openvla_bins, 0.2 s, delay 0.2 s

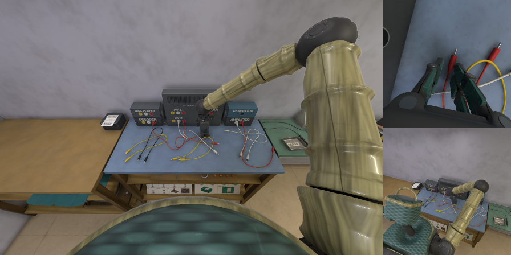R 87 44 881, 10 69 72, 10 71 -70, 26. Base. Head 0 46. Camera 683, 0 -70 -72

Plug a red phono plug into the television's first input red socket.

128 128 128 129 128 128 0 128 128 128 128 128
